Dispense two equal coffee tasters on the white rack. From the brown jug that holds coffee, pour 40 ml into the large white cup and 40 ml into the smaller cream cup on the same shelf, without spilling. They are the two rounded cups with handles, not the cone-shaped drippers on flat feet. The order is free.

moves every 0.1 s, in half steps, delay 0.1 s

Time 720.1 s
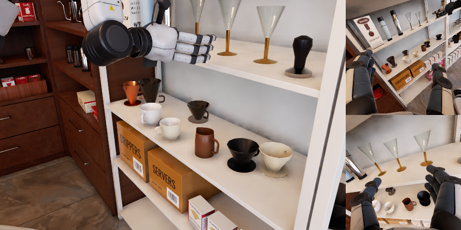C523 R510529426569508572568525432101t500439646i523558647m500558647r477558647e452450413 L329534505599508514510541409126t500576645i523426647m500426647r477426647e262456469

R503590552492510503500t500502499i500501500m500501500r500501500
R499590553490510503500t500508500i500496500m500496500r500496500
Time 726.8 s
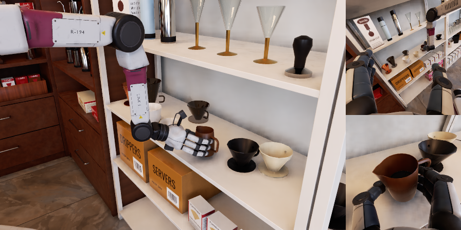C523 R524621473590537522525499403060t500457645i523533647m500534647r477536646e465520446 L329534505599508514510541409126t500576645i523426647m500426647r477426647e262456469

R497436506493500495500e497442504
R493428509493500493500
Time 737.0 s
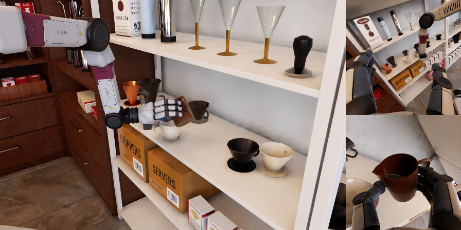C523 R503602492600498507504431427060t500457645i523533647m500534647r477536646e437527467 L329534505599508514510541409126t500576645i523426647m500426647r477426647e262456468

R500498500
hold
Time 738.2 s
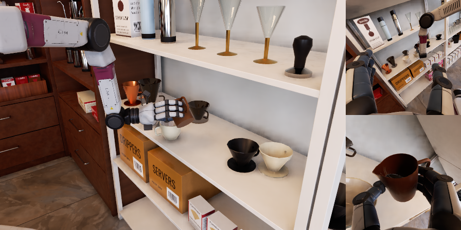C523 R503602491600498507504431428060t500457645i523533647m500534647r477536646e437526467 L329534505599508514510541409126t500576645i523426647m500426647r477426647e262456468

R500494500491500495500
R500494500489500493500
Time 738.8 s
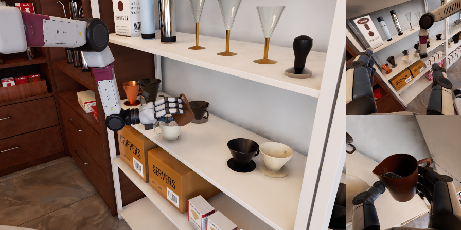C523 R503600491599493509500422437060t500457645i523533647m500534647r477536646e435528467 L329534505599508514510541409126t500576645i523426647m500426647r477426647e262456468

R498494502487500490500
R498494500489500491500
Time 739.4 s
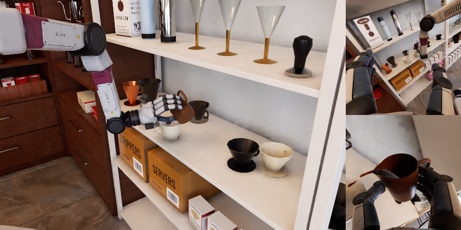C523 R503598492598485511492414449060t500457645i523533647m500534647r477536646e433531468 L329534505599508514510541409126t500576645i523426647m500426647r477426647e262456468

R500498500498500496500
R500498500498500498500
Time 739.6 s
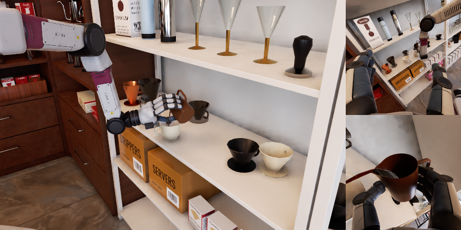C523 R502598492598483511491414450060t500457645i523533647m500534647r477536646e432531468 L329534505599508514510541409126t500576645i523426647m500426647r477426647e262456468

R500498500498500498500
R500498500498500498500
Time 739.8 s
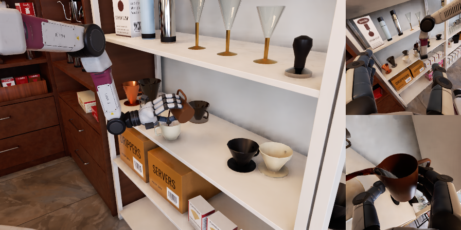C523 R503598492598483511490414451060t500457645i523533647m500534647r477536646e432532468 L329534505599508514510541409126t500576645i523426647m500426647r477426647e262456468

R500498500498500498500
hold
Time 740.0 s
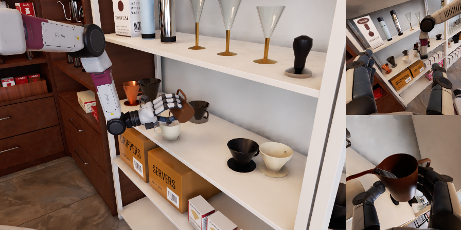C523 R503598492598482511490413451060t500457645i523533647m500534647r477536646e432532468 L329534505599508514510541409126t500576645i523426647m500426647r477426647e262456468

R500498500498500498500
hold
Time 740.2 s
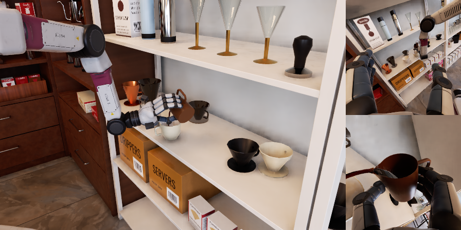C523 R503598492598482511489413452060t500457645i523533647m500534647r477536646e432532468 L329534505599508514510541409126t500576645i523426647m500426647r477426647e262456468

R500498500498500498500
hold
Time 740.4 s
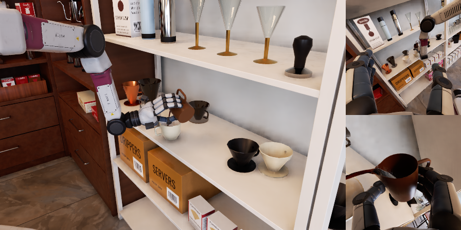C523 R503598492598481511489413453060t500457645i523533647m500534647r477536646e432532468 L329534505599508514510541409126t500576645i523426647m500426647r477426647e262456468

R500498500498500498500
hold
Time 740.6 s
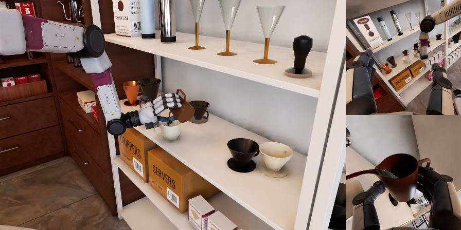C523 R503598492597481512488412453060t500457645i523533647m500534647r477536646e432532468 L329534505599508514510541409126t500576645i523426647m500426647r477426647e262456468

R498498500498500498500
hold
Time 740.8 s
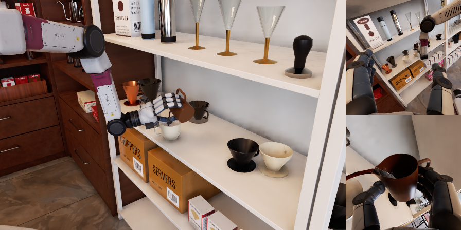C523 R503597492597481512488412454060t500457645i523533647m500534647r477536646e432532468 L329534505599508514510541409126t500576645i523426647m500426647r477426647e262456468

R500498502498500498500
hold
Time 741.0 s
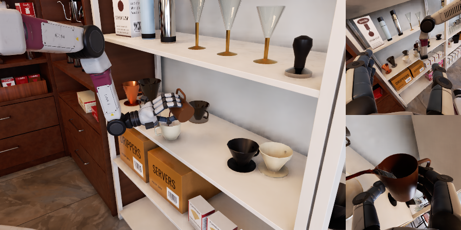C523 R502597492597480512488412455060t500457645i523533647m500534647r477536646e432532468 L329534505599508514510541409126t500576645i523426647m500426647r477426647e262456468

R500500500498500498500
hold
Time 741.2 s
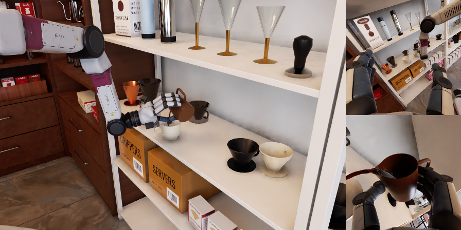C523 R502597492597480512487412455060t500457645i523533647m500534647r477536646e432533468 L329534505599508514510541409126t500576645i523426647m500426647r477426647e262456468

R500498500498500498500
hold
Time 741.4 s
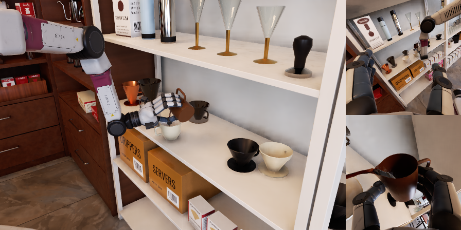C523 R502597492597479512487411456060t500457645i523533647m500534647r477536646e432533468 L329534505599508514510541409126t500576645i523426647m500426647r477426647e262456468

hold
hold
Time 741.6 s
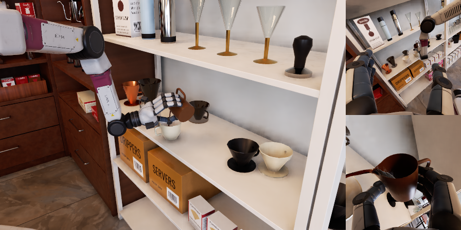C523 R502597492597479512486411456060t500457645i523533647m500534647r477536646e431533468 L329534505599508514510541409126t500576645i523426647m500426647r477426647e262456468

R500500498504500503500
R500502498511500507500
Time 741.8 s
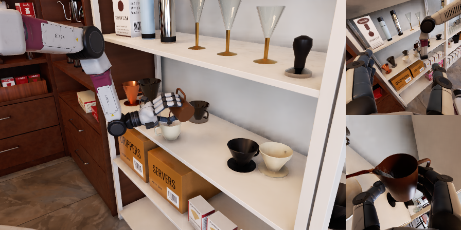C523 R502597492597479512486411456060t500457645i523533647m500534647r477536646e431533468 L329534505599508514510541409126t500576645i523426647m500426647r477426647e262456468

R502504498515500510500
R503506496518500514500
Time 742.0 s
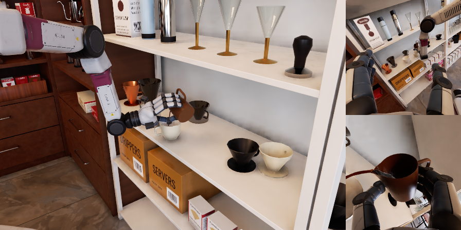C523 R502598492597481512488412453060t500457645i523533647m500534647r477536646e432532468 L329534505599508514510541409126t500576645i523426647m500426647r477426647e262456468

R503508496522500515500
R503510496522500515500
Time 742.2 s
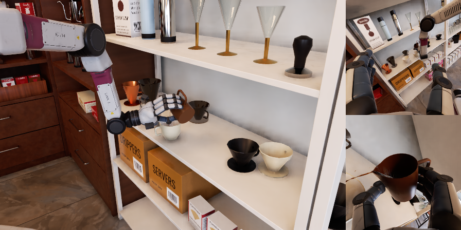C523 R503598492598485510493415448060t500457645i523533647m500534647r477536646e433531468 L329534505599508514510541409126t500576645i523426647m500426647r477426647e262456468

R503508496520500514500
R503506496516500512500
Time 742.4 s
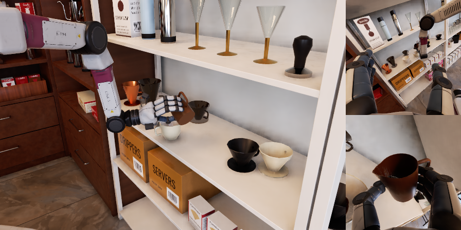C523 R503600491599490509497420441060t500457645i523533647m500534647r477536646e435529468 L329534505599508514510541409126t500576645i523426647m500426647r477426647e262456468

R501506496511500509500
R502502498507500505500
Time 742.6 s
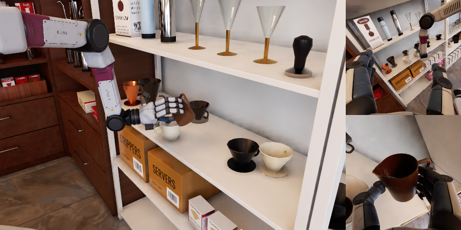C523 R504601491599494509501423436060t500457645i523533647m500534647r477536646e436527467 L329534505599508514510541409126t500576645i523426647m500426647r477426647e262456468

hold
hold
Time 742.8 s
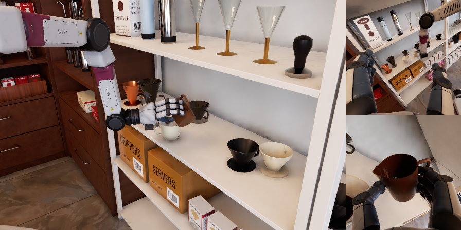C523 R504601491600496509503425434060t500457645i523533647m500534647r477536646e437527467 L329534505599508514510541409126t500576645i523426647m500426647r477426647e262456468

hold
hold
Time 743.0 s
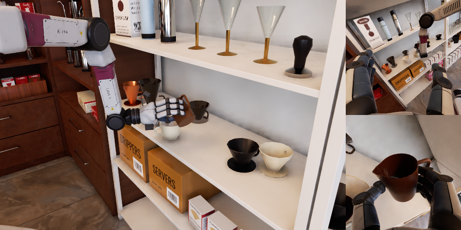C523 R504601491600496509503425433060t500457645i523533647m500534647r477536646e437526467 L329534505599508514510541409126t500576645i523426647m500426647r477426647e262456468

hold
hold
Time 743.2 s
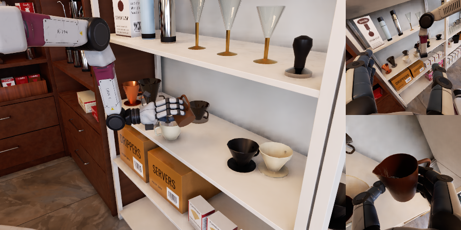C523 R504601491600496509503425433060t500457645i523533647m500534647r477536646e437526467 L329534505599508514510541409126t500576645i523426647m500426647r477426647e262456468

hold
hold
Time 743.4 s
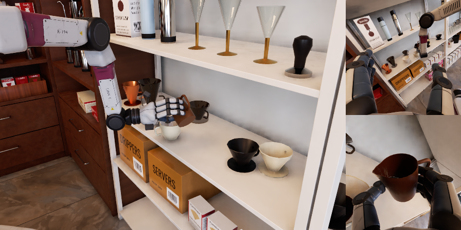C523 R504601491600496509503425433060t500457645i523533647m500534647r477536646e437526467 L329534505599508514510541409126t500576645i523426647m500426647r477426647e262456468

hold
hold
